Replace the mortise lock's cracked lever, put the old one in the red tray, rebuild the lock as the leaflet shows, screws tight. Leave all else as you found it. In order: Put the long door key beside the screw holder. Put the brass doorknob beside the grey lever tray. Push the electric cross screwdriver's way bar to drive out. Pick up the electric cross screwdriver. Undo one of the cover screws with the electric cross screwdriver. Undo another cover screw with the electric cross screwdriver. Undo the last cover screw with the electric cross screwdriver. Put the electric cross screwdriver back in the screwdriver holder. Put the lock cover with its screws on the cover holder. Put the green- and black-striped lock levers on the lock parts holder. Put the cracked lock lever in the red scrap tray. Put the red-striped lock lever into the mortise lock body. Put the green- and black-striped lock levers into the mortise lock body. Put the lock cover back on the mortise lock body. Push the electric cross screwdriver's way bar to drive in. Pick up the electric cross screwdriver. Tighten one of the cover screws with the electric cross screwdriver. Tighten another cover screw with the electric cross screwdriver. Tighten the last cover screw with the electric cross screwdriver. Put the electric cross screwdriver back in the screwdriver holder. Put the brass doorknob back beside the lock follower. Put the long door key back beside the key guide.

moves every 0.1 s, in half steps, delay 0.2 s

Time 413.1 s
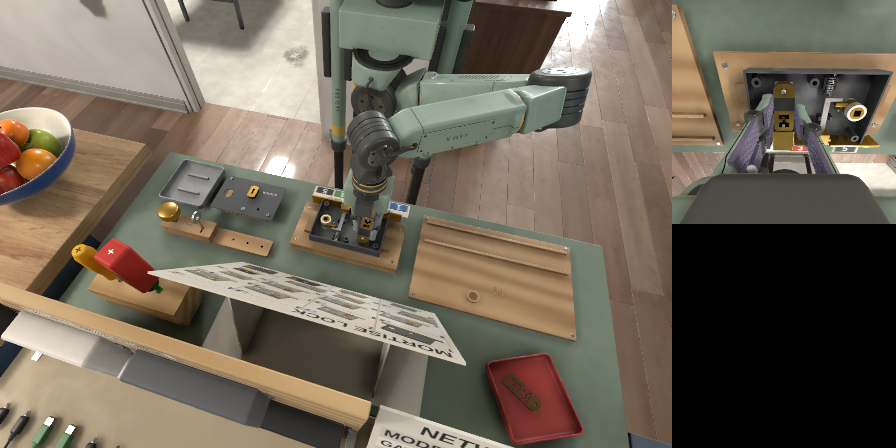C557 R516662350500600500404500527025e599607383

R500498500
R500484500
R498470501
R491462505
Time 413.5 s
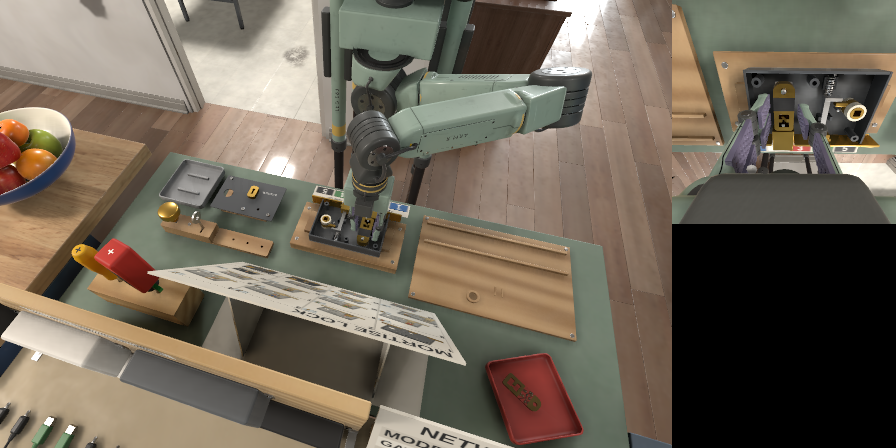C557 R516662350500600500404500527035e599607383

R478462510
R454476521
R430490531e458484448
R415500537e443494429
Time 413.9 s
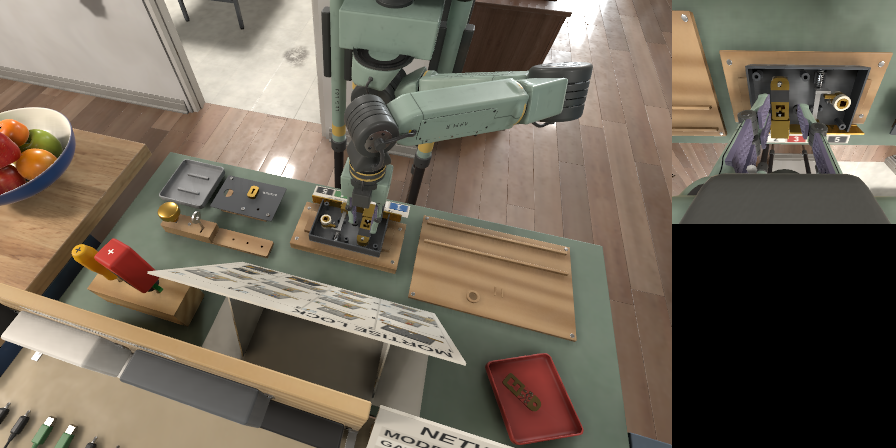C557 R513655351500600500404500527035e597604382

R408502541e430502418
R403500544e418502417
R402500542e408504420
R402500542e401502427
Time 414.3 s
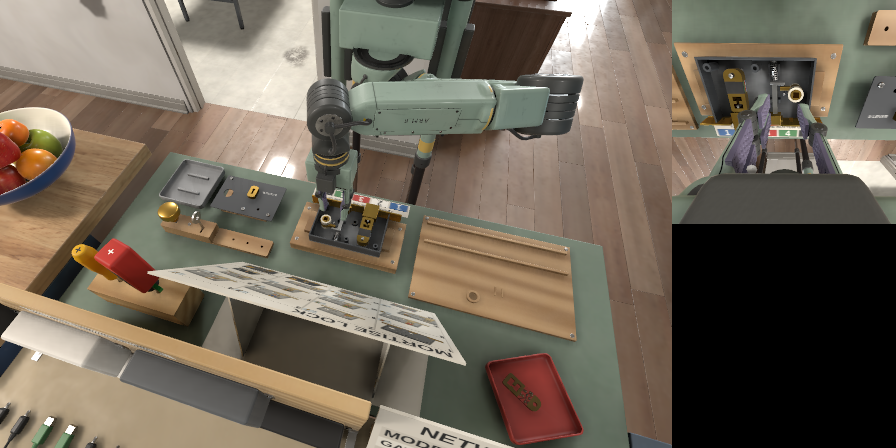C557 R496654359501600500404501527035e585601368

R405500543e395508434
R403500544e389506442
R407500542e390498458
R407500542e383510461
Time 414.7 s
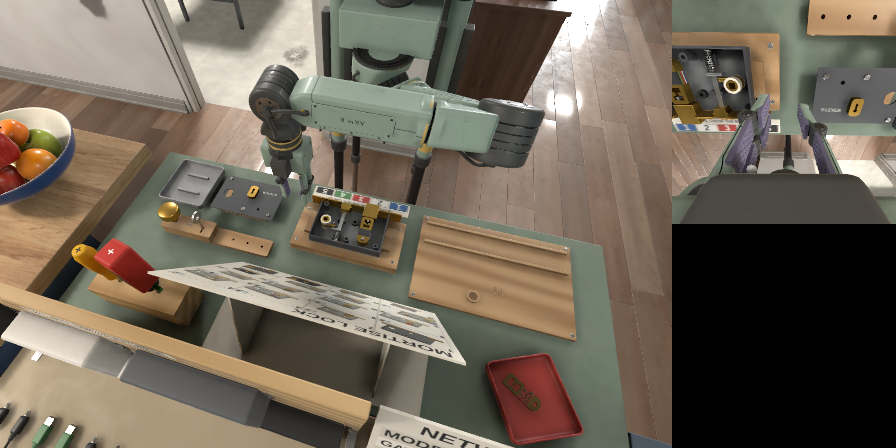C557 R473654369501600500404501527035e557602349

R415502537e398512472
R432514530
R456526520
R476530511
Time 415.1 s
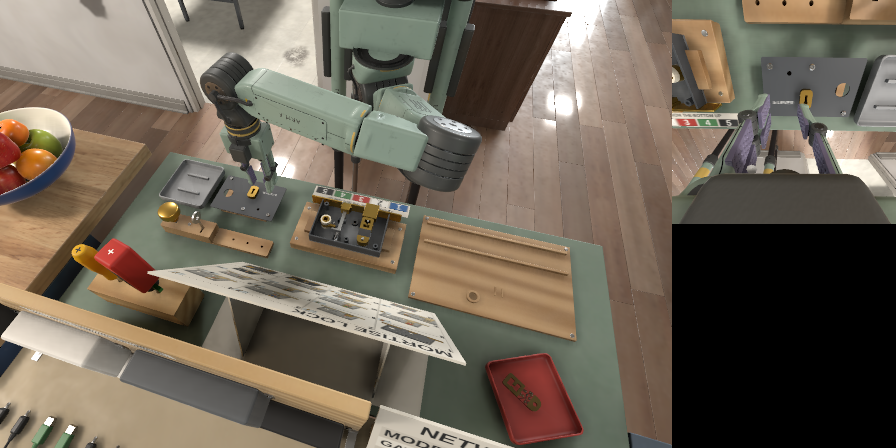C557 R455654377501600500404501527035e538602344

R492530502
R499522498
R501510497
hold
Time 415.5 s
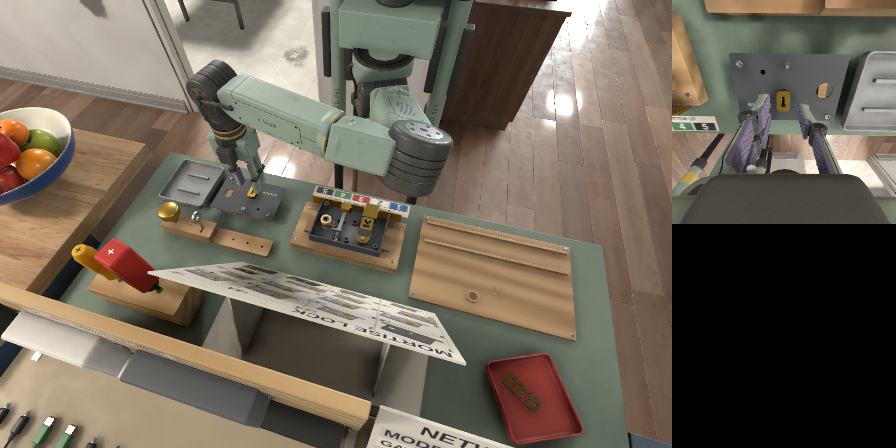C557 R449660380501600500404501527035e530603342

hold
hold
R501512502
R503522501
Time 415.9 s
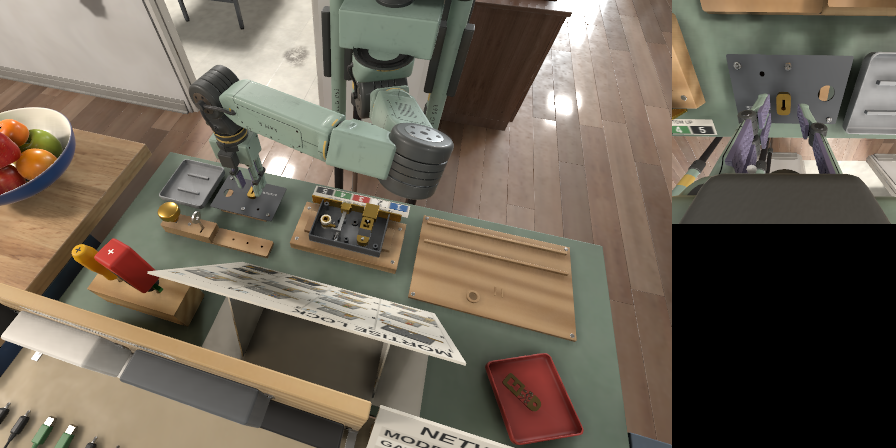C557 R449661380500600500404500527035e531604342

R502524499
R499520498
R500514500
R500508500
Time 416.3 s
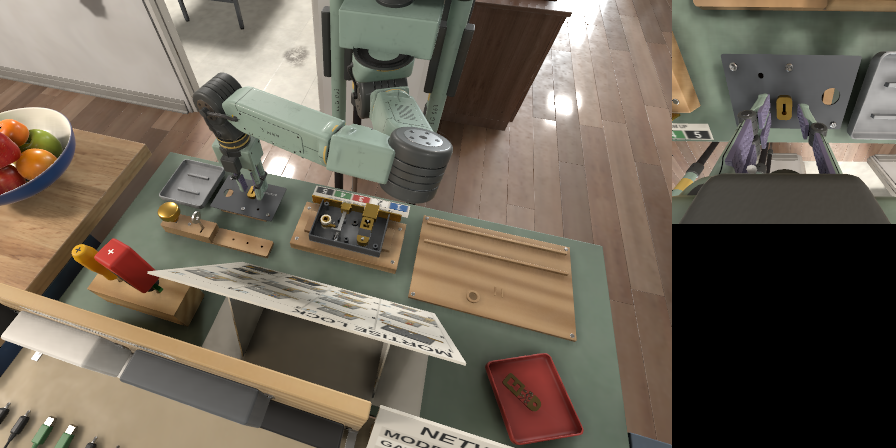C557 R449665379500600500404500527035e531606342

R500504500
hold
R500504500500500500490
R500504500500500500490
R500504500500500500490
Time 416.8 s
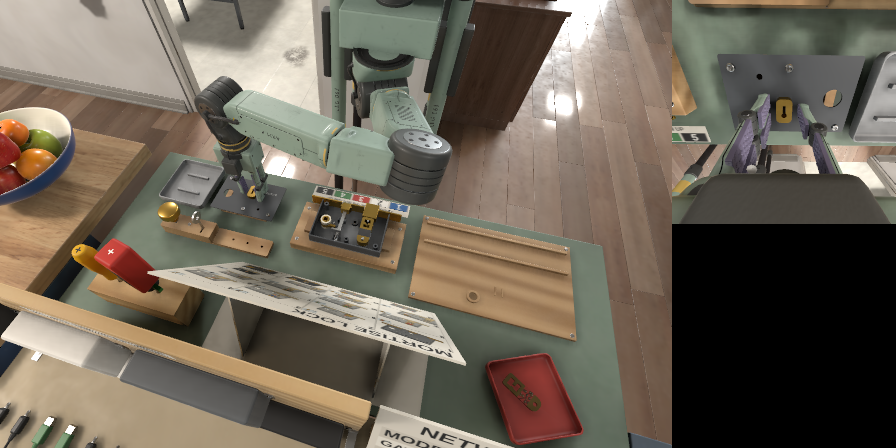C557 R449667380500600500404500527035e531606341

R500504500500500500476
hold
hold
hold
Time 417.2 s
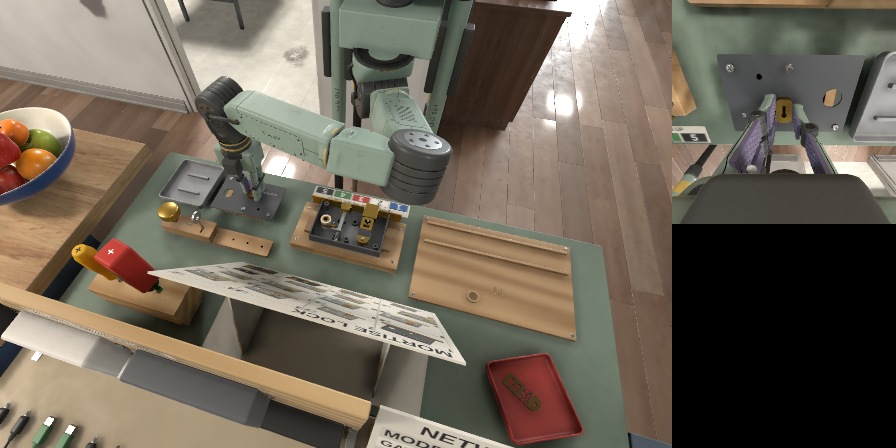C557 R449667380500600500404500527020e531607341

hold
hold
hold
R500488500
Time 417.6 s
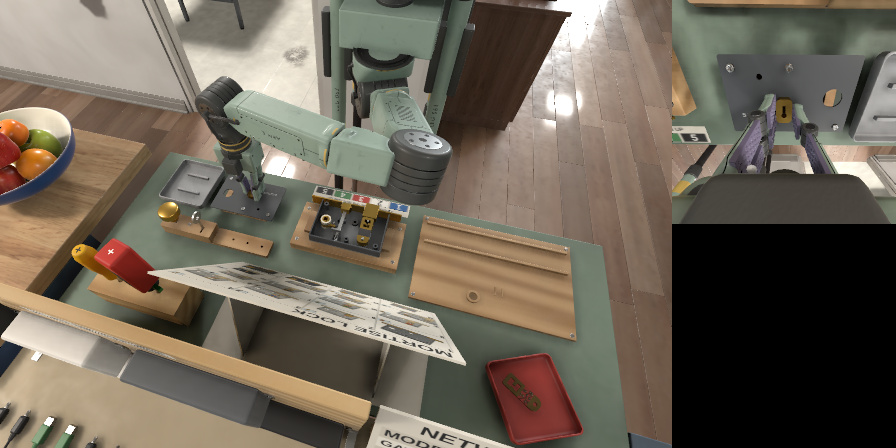C557 R449667380500600500404500527019e531607341

R502472499
R505452497
R517442493
R540454485
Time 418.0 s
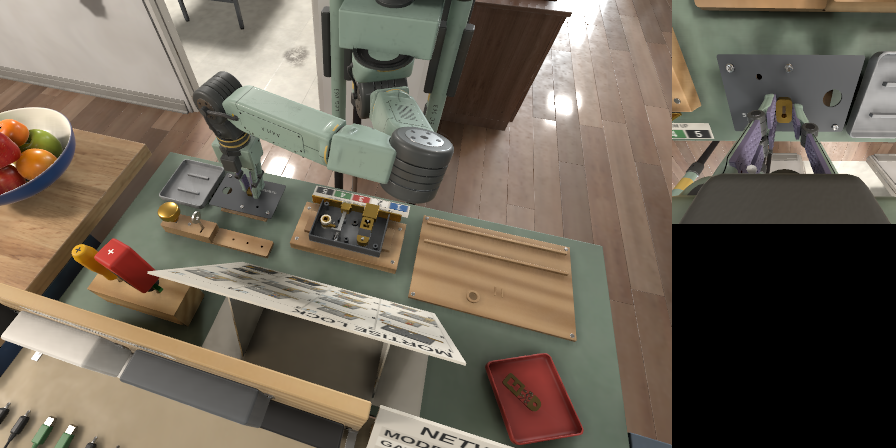C557 R450663380500600500404500527019e531606342

R563476474
R584486466
R595488462
R603490459
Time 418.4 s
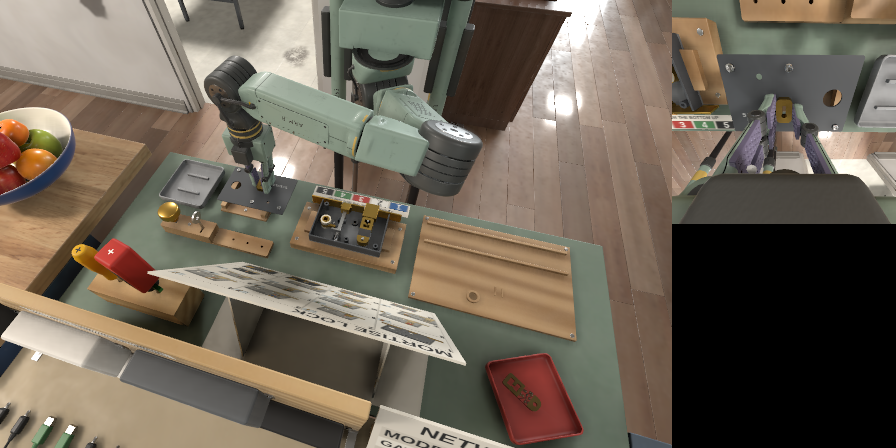C557 R460655375499600500404499527019e542604344

R600490459e611526540
R602490458e616502562
R601490460e610498572
R601490460e604494582
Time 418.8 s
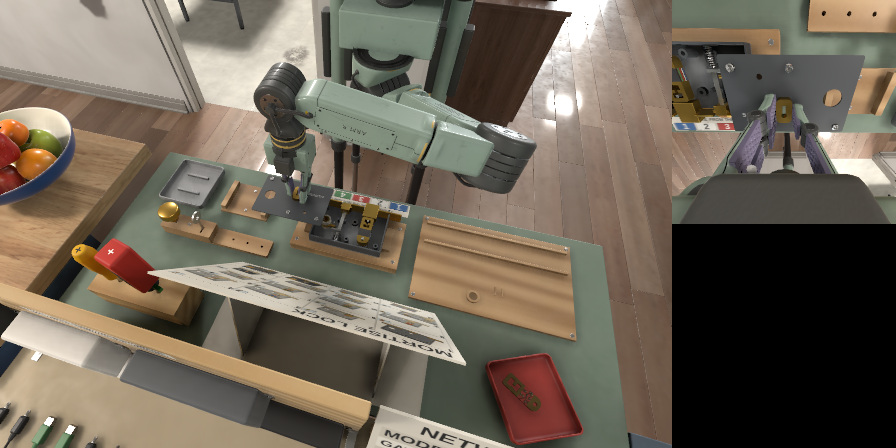C557 R481653367499600500404499527019e566611350

R597490461e593486591
R580494467e568484579
R560500476e546498555
R535512485e526510527
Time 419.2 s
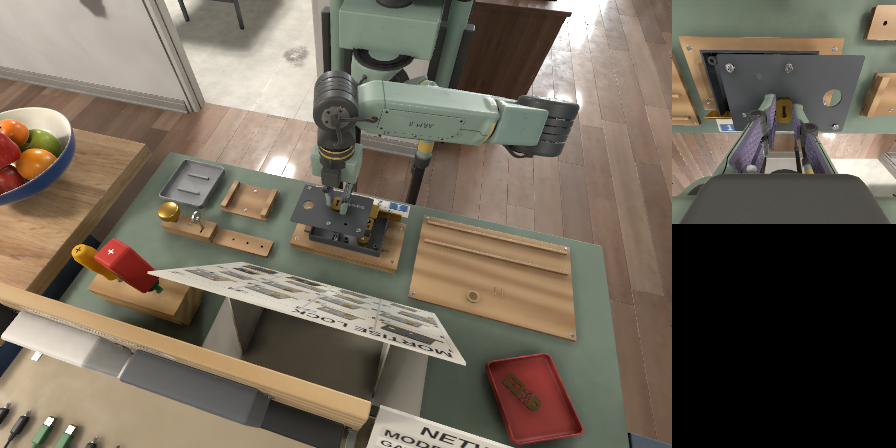C557 R503651358499600500404499527019e589610367

R518522490e512516509
R504518495e503510501
R500508500e500504500
hold
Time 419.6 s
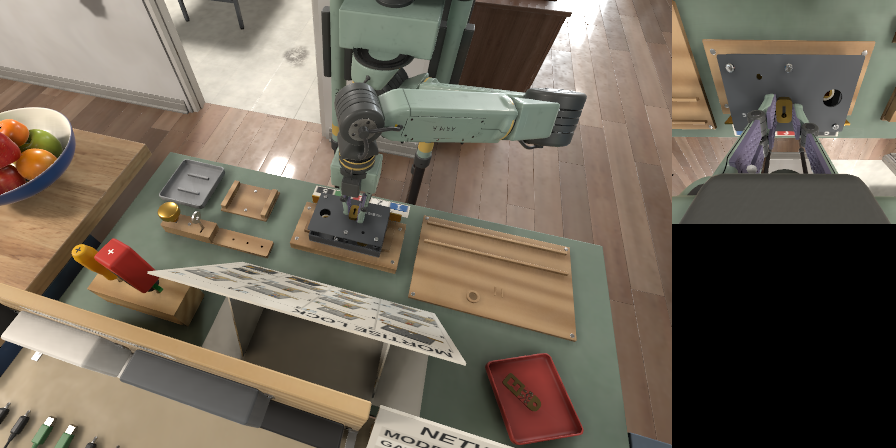C557 R510655355500600500404500527019e596612375

hold
R500498500
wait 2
R500504500
R500508500
R500510500
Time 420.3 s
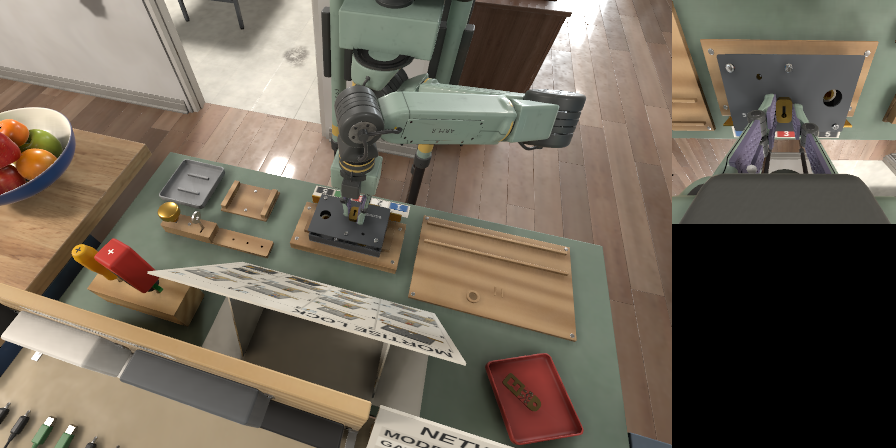C557 R510655355500600500404500527019e596612375

R500508500
R499504498
R498498496
R501496497
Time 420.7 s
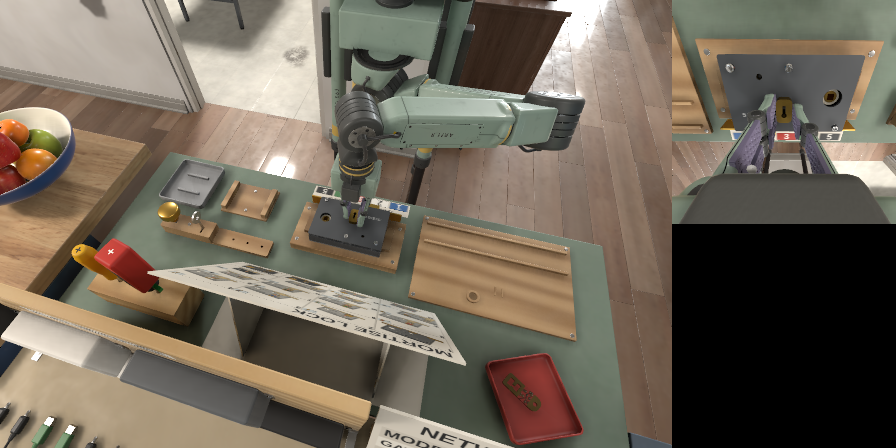C557 R510658355500600500404500527019e596613375

R504498500
R505498502
R503498505
hold
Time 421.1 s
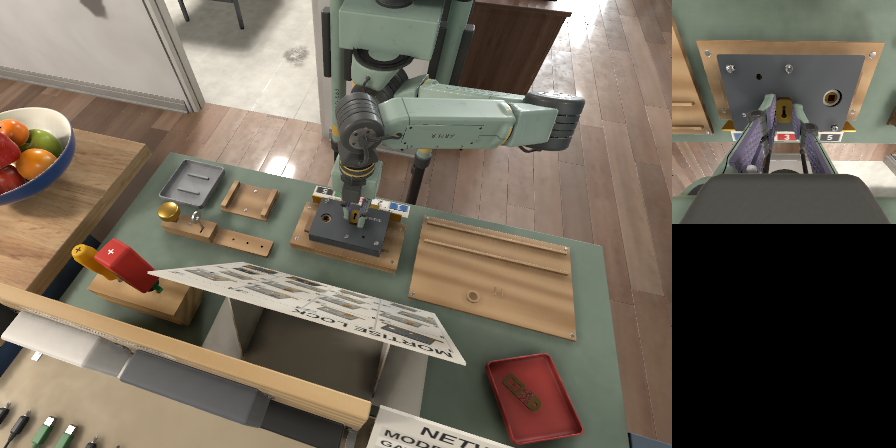C557 R510658355500600500404500527019e596614375

R498498505
R495498503
R494498501500502500500
R495498498
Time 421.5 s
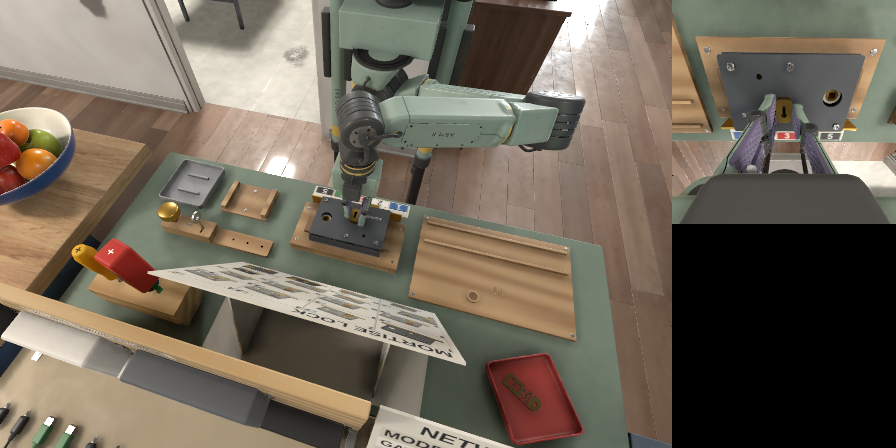C557 R510658356500600500404500527019e596614375

R498498496
R501498497
R504500498
R504502500
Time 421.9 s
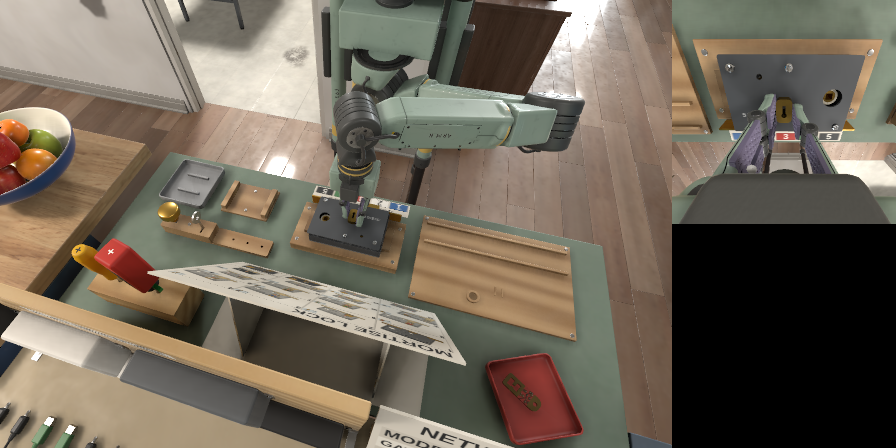C557 R509658355500600500404500528019e596614374

R503502501
R500500500
hold
hold
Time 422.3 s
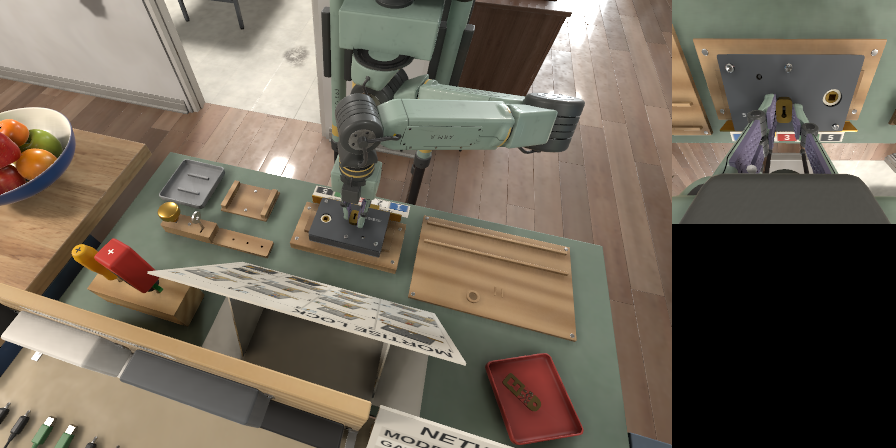C557 R510659355500600500404500528019e596614375

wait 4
R498502501
R498506501
hold
R498502501
hold
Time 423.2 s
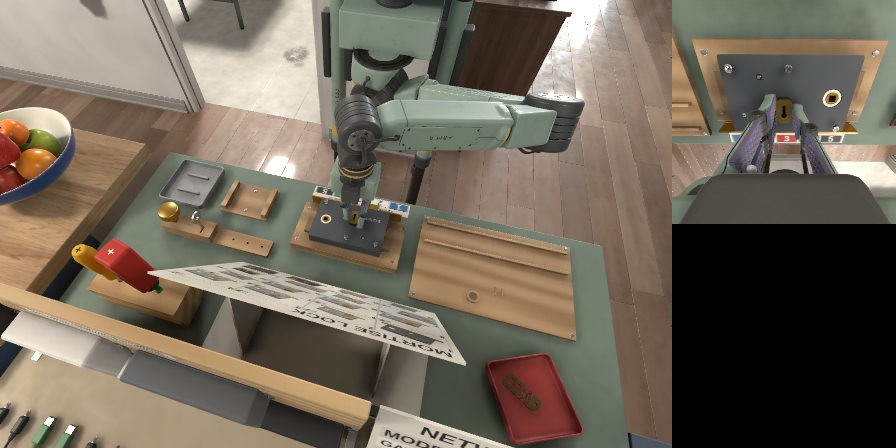C557 R510659355500600499404500527019e596614374

R500500500
hold
hold
R500502500500500500514
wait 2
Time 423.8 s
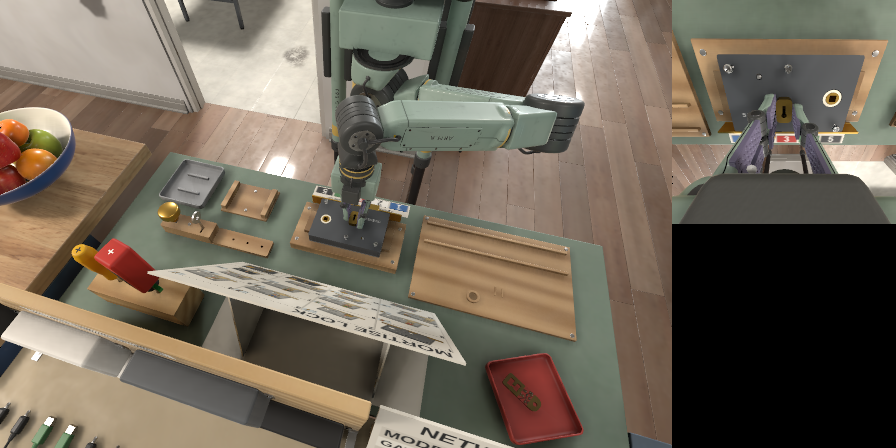C557 R510660355500600500404500527019e597615375

R500502500
hold
hold
R500494500
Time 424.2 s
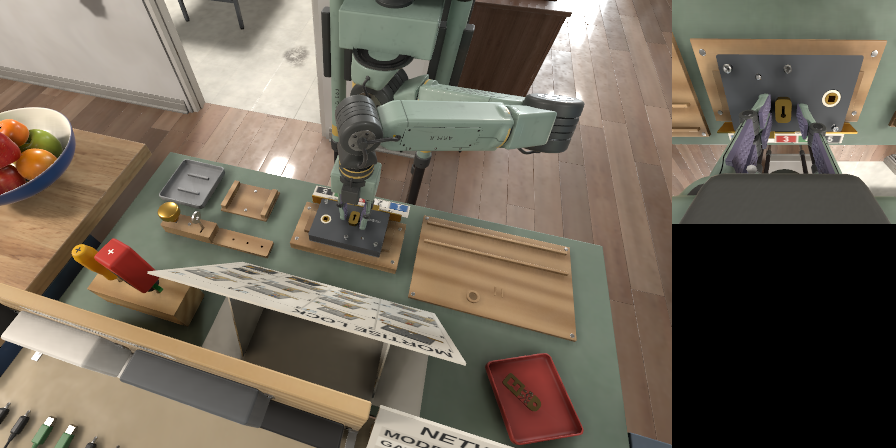C557 R509660355499600500404500527033e596615375

R500478500
R497460499500500500540
R492446498497500499540e488464500
R473448497492502502540
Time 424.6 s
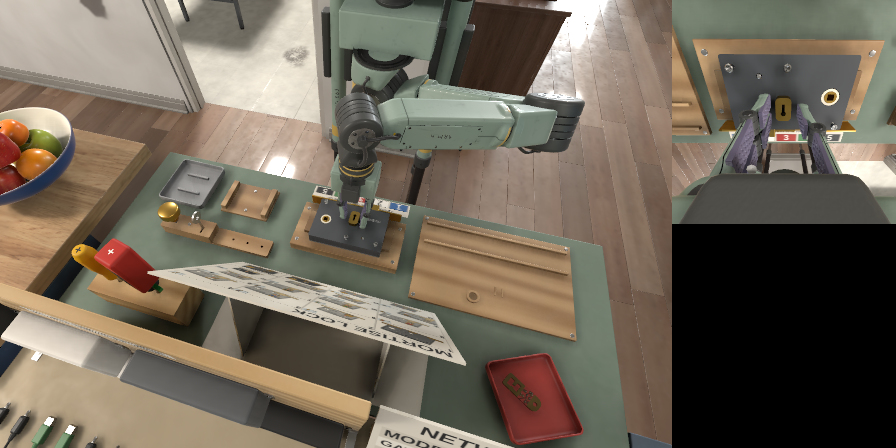C557 R509657355500600500404500527033e596614375

R449462494485502506536
R425480488479502507500
R407488485473502508500
R398490485471504509500e433472448
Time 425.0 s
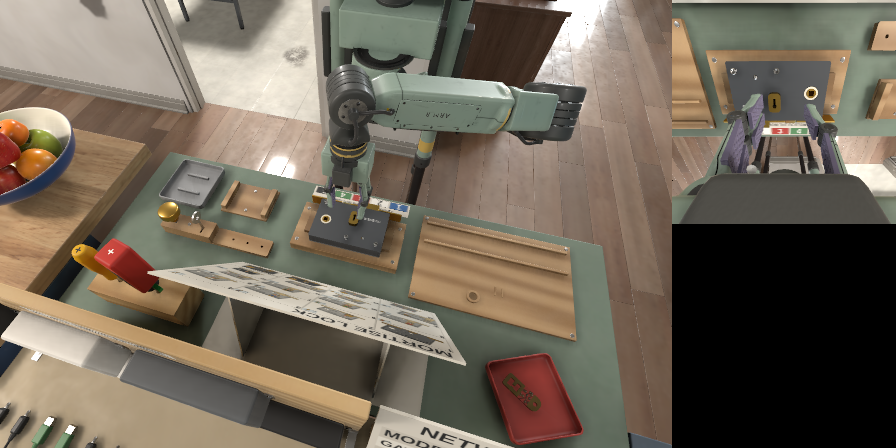C557 R504647355498600494404500528056e592607372

R396490484470504512500e425484443
R396492484468504513500e416496439
R394490485468504513500e409496443
R393490483468504513500e404502445
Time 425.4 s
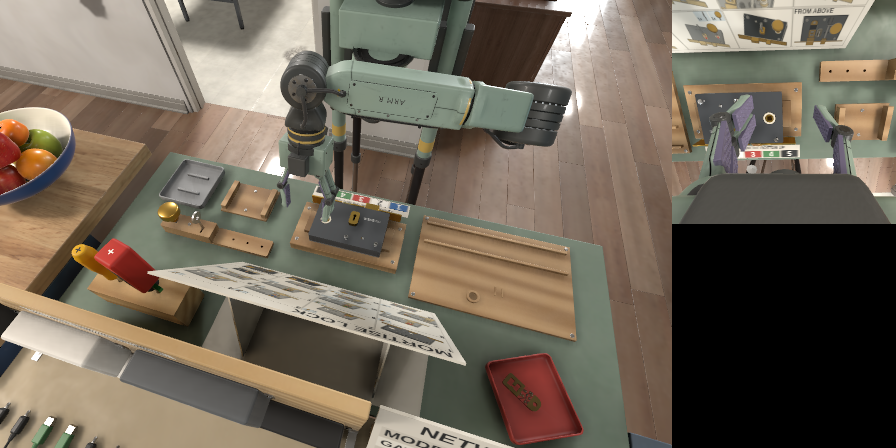C557 R483645351491596474405500530076e577600362

R397490483468502513500e403500455
R395490480468502513500e397506458
R400490475470504512500e404510466
R403492464472504511500e416502480
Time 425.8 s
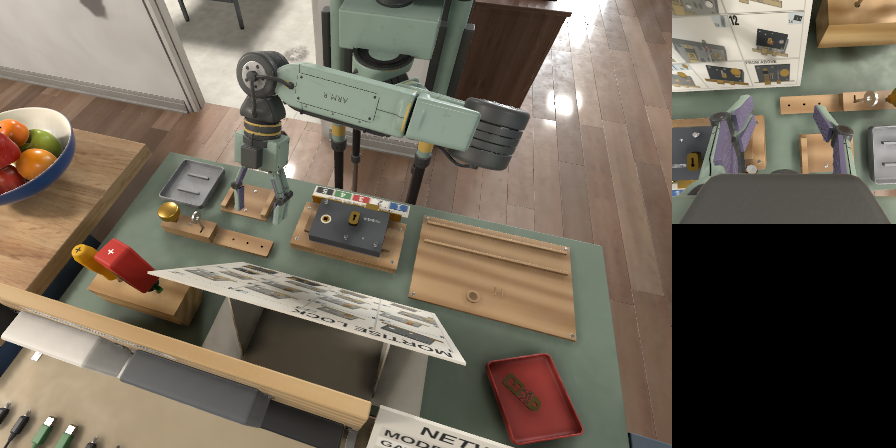C557 R460643348483586452406499533076e556599350

R408492452474502510500e427498488
R413490441477502508500e435522481
R420490430480502509500e446532481
R427496421481502508500e457526487
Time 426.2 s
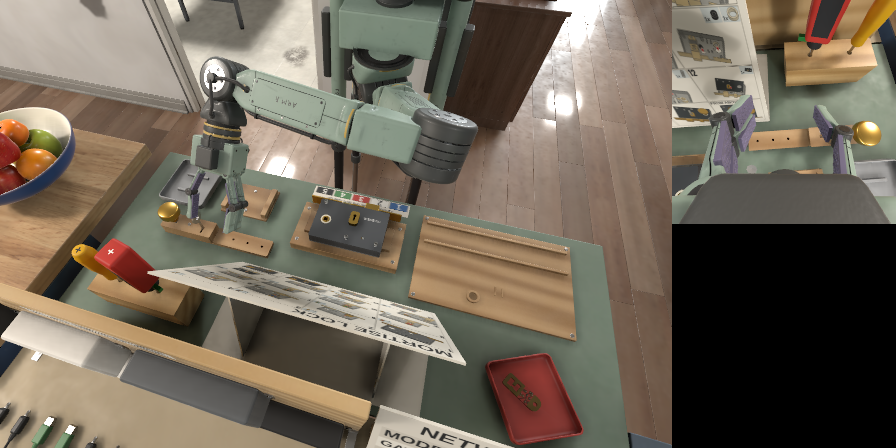C557 R439640340476574437406500535076e537599345

R433500420485502506500
R443512424489502504500
R457528430490502503500
R472536440
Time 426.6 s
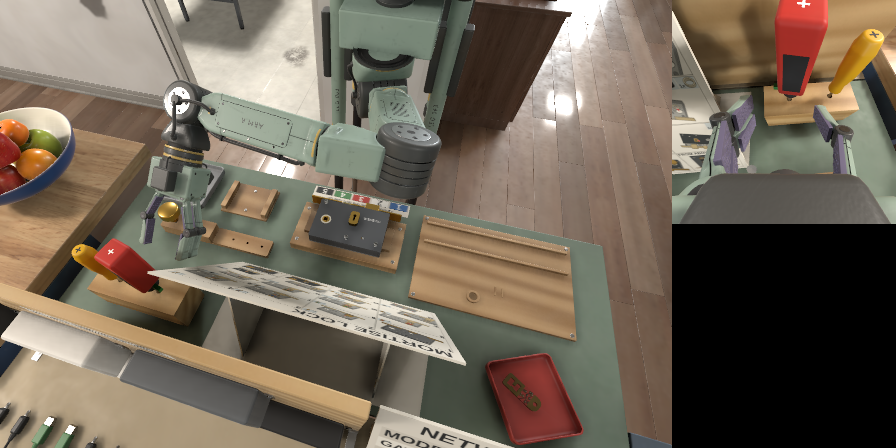C557 R422639324472564428407500536076e525604342

R486530458
R493520474
R498512488
R500506496
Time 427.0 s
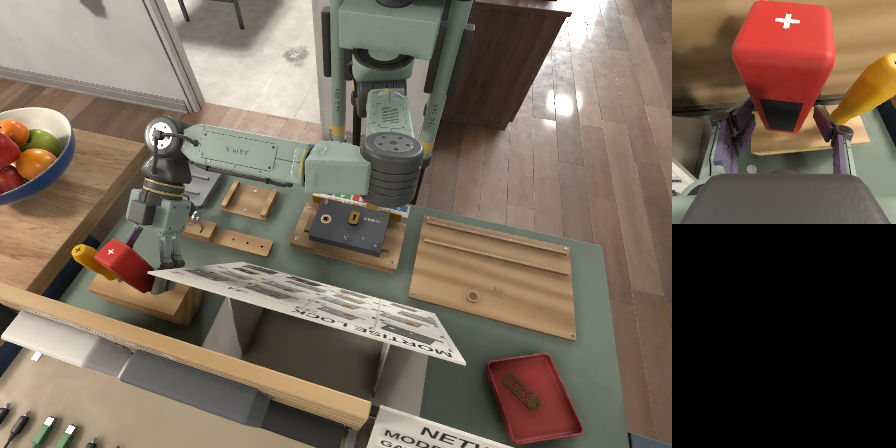C557 R415645312471561426407500537076e522608341

R501502497
hold
hold
hold
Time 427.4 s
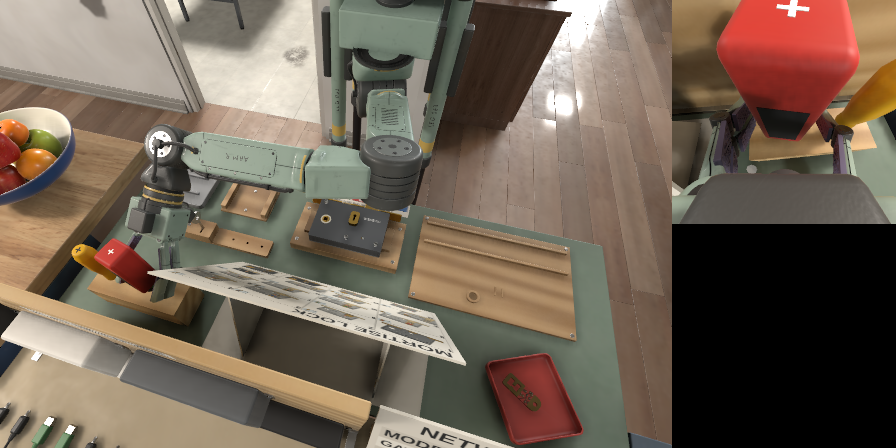C557 R415646310471560426407500537076e521609341

R496500505500500500488
R490500508
R487498509
R489498508
R492498507
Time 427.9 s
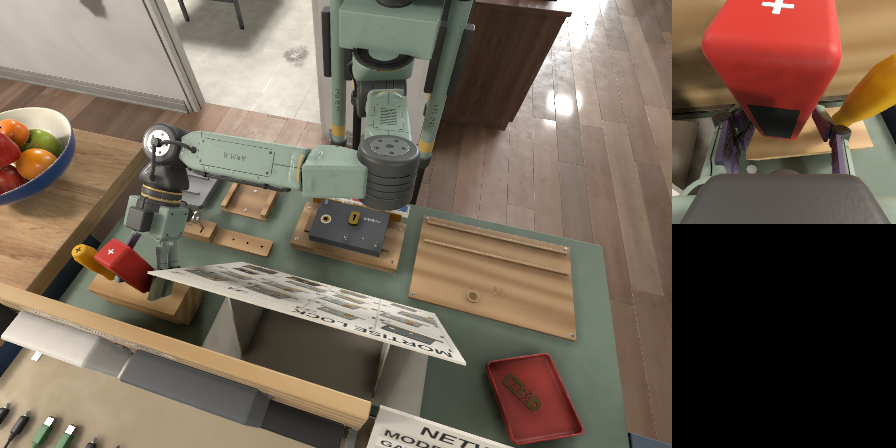C557 R413646311471560426407500537070e520609341

R497500504
hold
R496500502
hold
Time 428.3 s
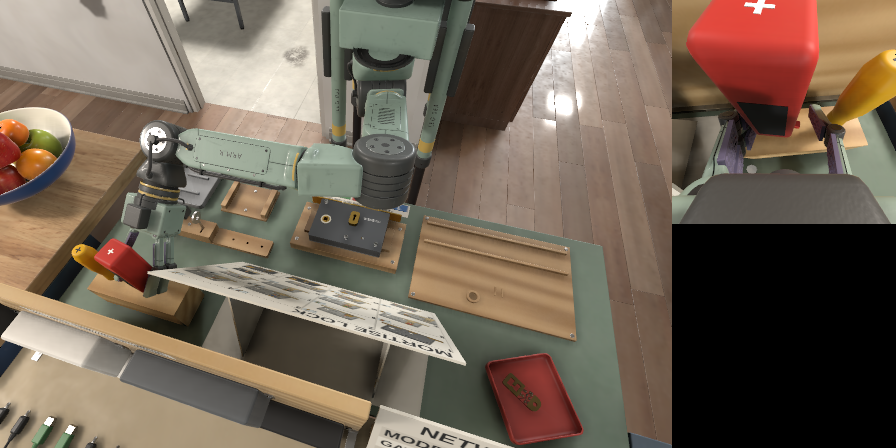C557 R412646312471560426407500537064e519608341

hold
R499496498503496501509
R503492496505490502500
R507484496508482502500e485500501
R511478494512474505500
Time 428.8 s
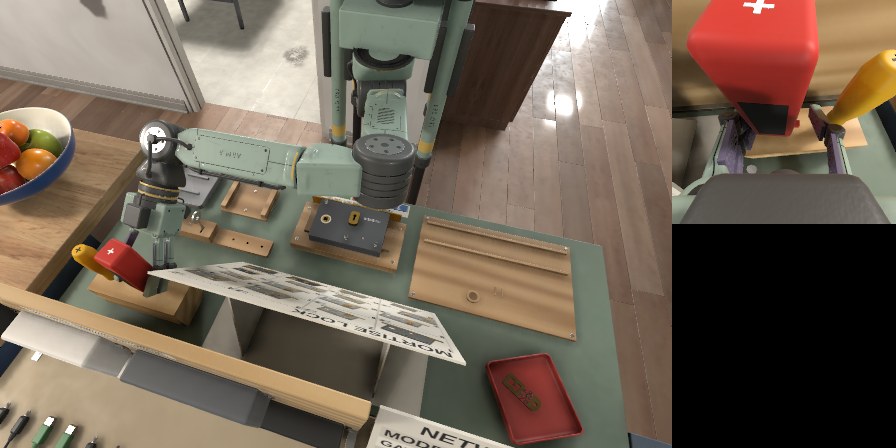C557 R412646312472561426406500535064e518608341

R511478492515470506500
R510480492514468504500
R507484496514466504500
R504488500514466504500
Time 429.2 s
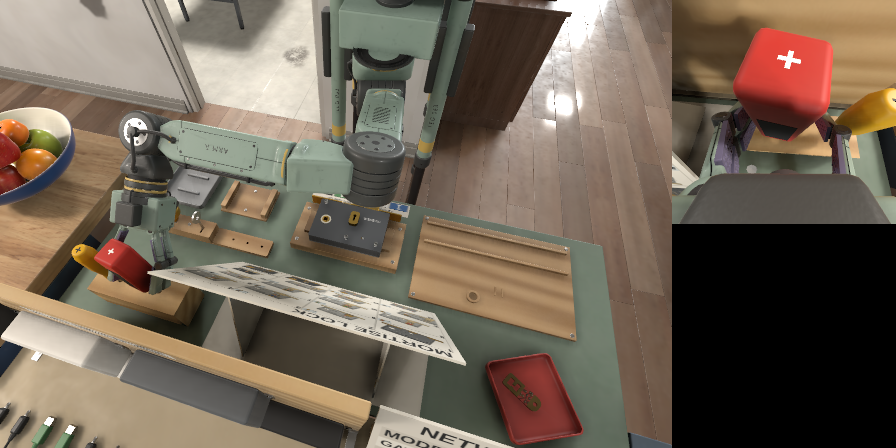C557 R414642311482566427402494519073e514608342

R503490501514468504500
R501492502515468506500
R499494503515468506500
R498496501515466506500
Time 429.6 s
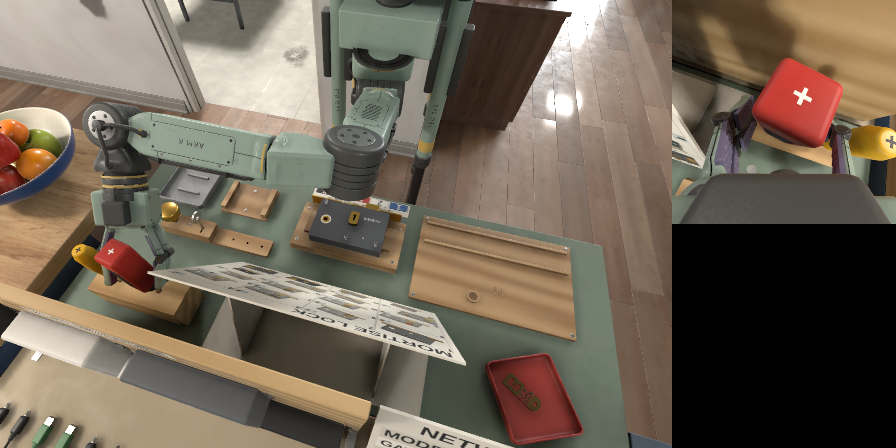C557 R415639311498574432401490493073e506606344

R498496501512468505500
R499496503514468504500
R499496503514468504500
R499494503515468506500e468488517
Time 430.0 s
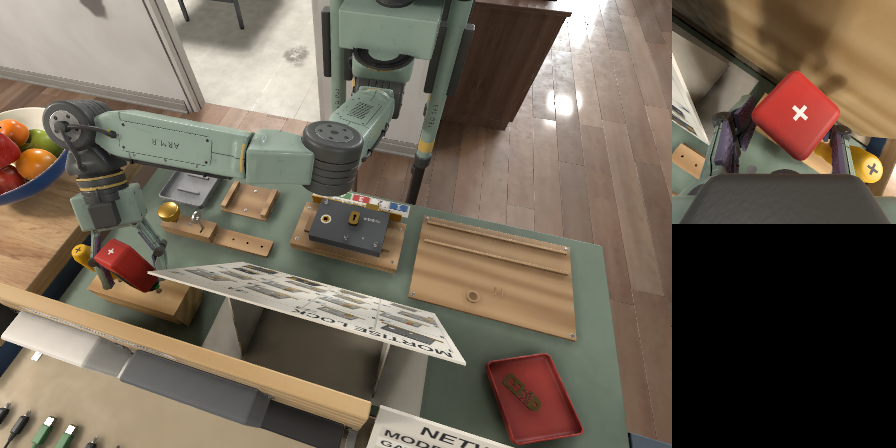C557 R415638311510581442406488468073e497606346

R499494503515468506500
R499492503513468507500
R499496503514468504500
R498496501514468504500
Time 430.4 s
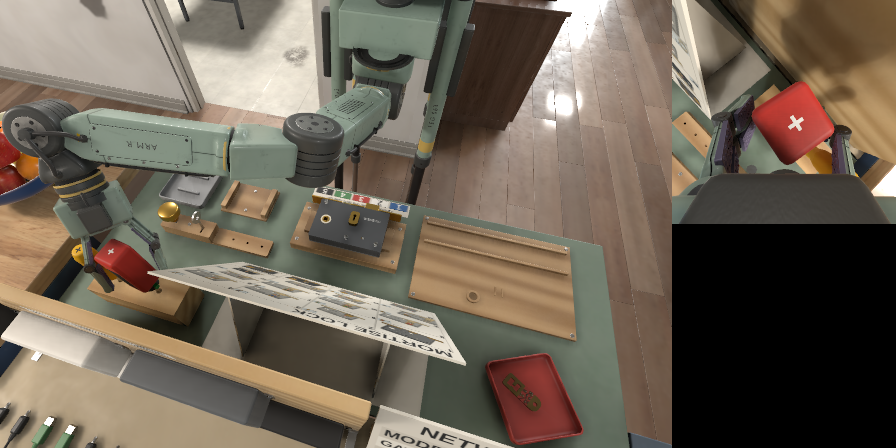C557 R415636312520587455417490445073e490605350

R498496501515468506500e469490522
R499496503515468506500e471482525
R499494503512470505500e471482527
R496494502509474504500e471486527
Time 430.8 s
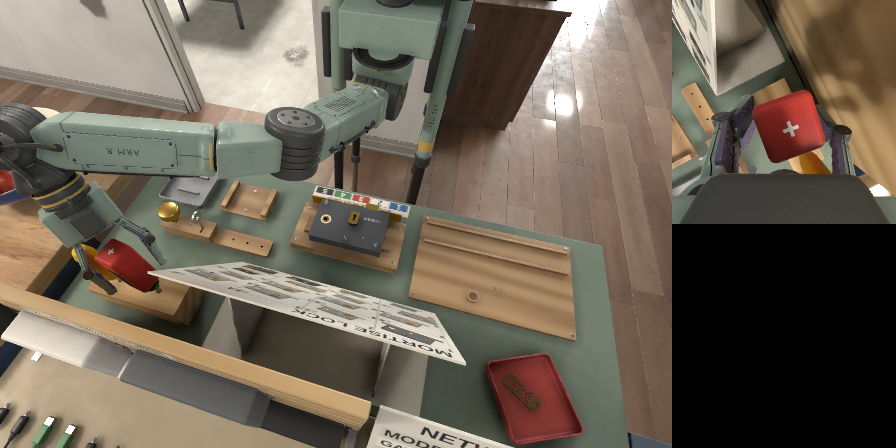C557 R415636312525592470434494425073e482605354

R498496501506482503500
R500496500506488503500e486494512
R500498500
R500498500500496500500
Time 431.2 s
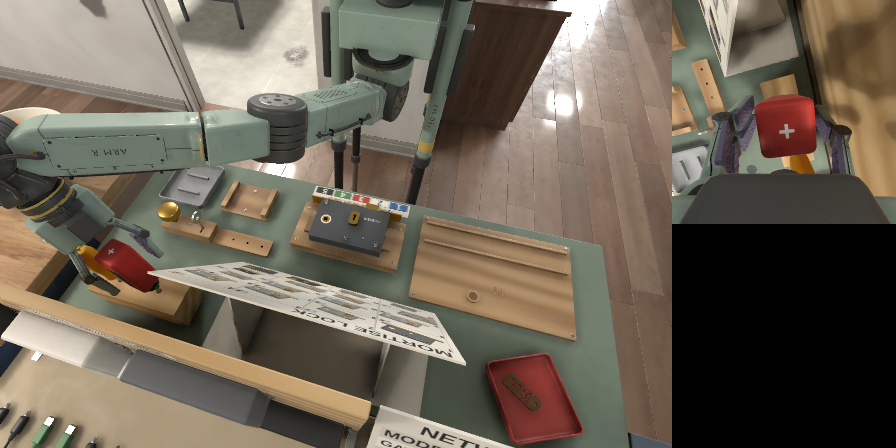C557 R414635312527595483449499414073e477602359

R500500500500498500500
hold
hold
R500500500500500500460
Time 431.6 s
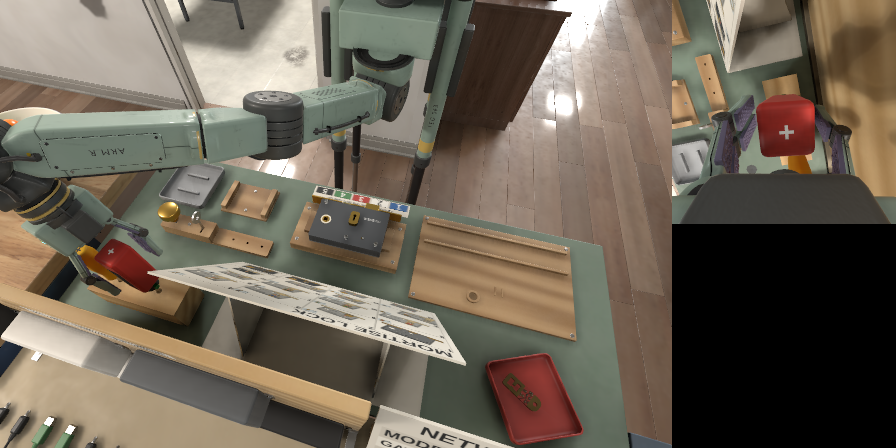C557 R414634312527595485453500412073e475601360

R500500500500500500460
R500500500500500500460
R500500500500500500460
hold
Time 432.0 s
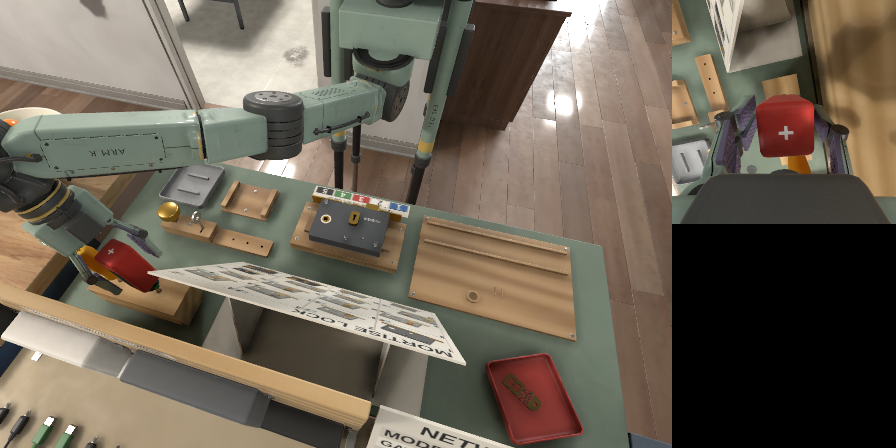C557 R414634312527595486453500412062e475601360

hold
hold
hold
hold
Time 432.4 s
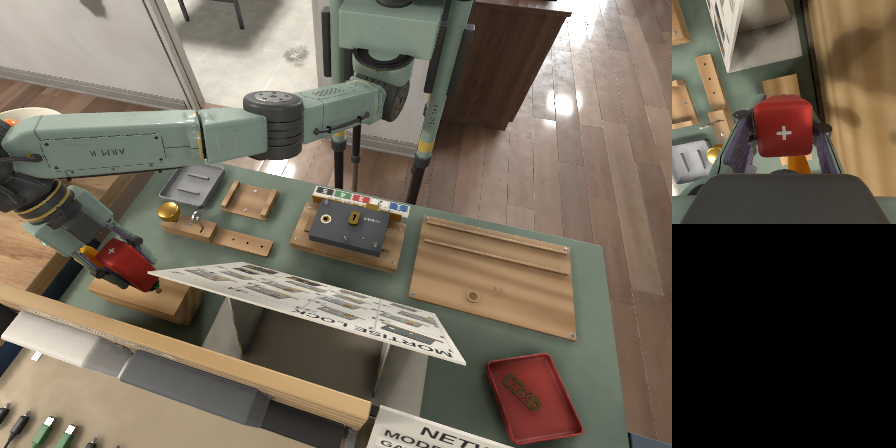C557 R414634312527595486453500412043e475601360

hold
hold
hold
R500496500500506500500
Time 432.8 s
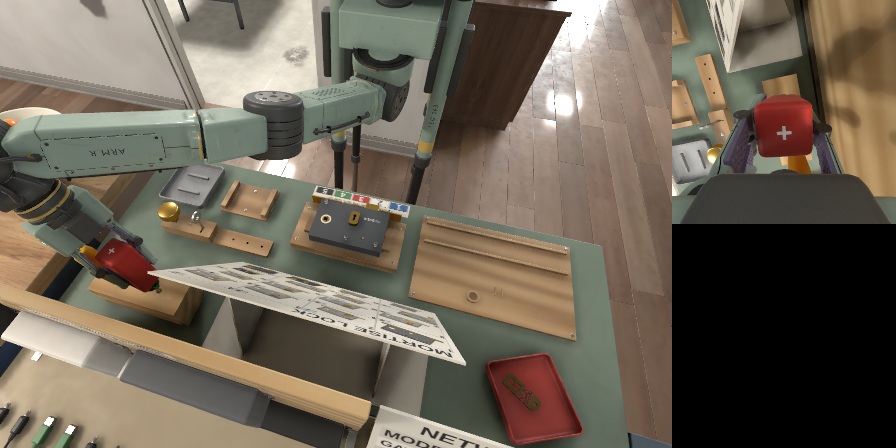C557 R414634312527595486453500412043e475601360

R500490500500514500500
R500480500500522500500
R503468501500530500500
R503466501500536500500
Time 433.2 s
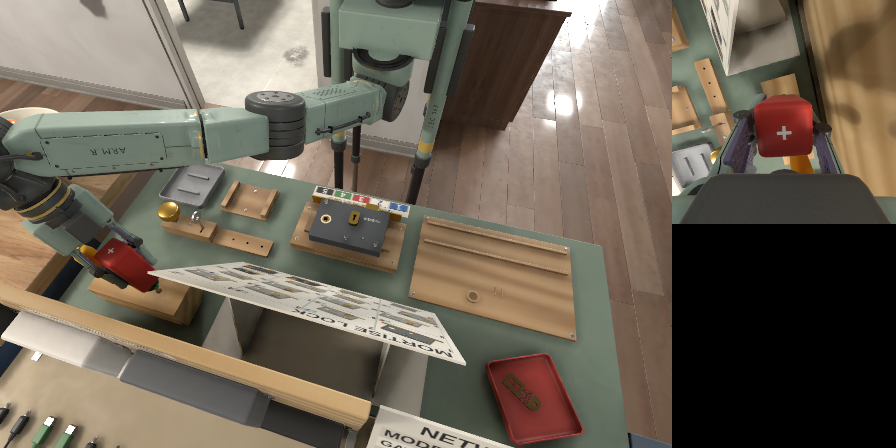C557 R414633312526595484446500416042e476601360

R503464501502538499500
R503466501502536499500
R503464501502536499500
R503466501500538500500
